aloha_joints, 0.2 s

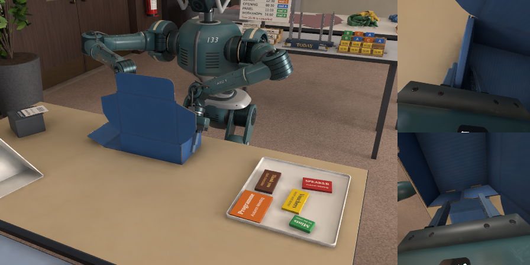R joints 97 35 -99 101 96 -85 -27, 447 -126 89, -3 0 -100, 100 5 -3, 66. L joints 100 33 -119 122 55 -68 102, 441 109 28, 46 0 -89, 3 -100 2, 30. Torso joints 302. Base. Camera 1531 695 709, -80 -40 -45, -44 90 -1
[1.749, 0.570, -2.076, 2.128, 0.960, -1.181, 1.781, 0.28, 1.692, 0.605, -1.732, 1.766, 1.676, -1.478, -0.473, 0.60, 0.302, 0.000, 0.000, 0.000]

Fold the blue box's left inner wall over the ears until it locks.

[1.752, 0.538, -2.081, 2.121, 0.962, -1.248, 1.813, 0.10, 1.680, 0.601, -1.740, 1.755, 1.676, -1.476, -0.479, 0.61, 0.301, 0.000, 0.000, 0.000]
